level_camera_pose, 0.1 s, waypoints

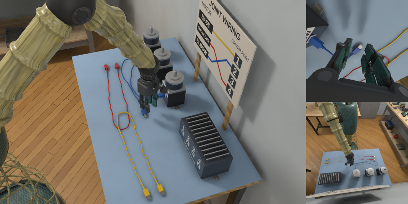R -7 1032 915, 0 100 1, -69 1 -73, 34. Camera 1113, 1 74 67, 100 -1 0
R498758479500600501431501427034

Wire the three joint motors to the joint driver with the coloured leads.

R497761475500600501410501457034
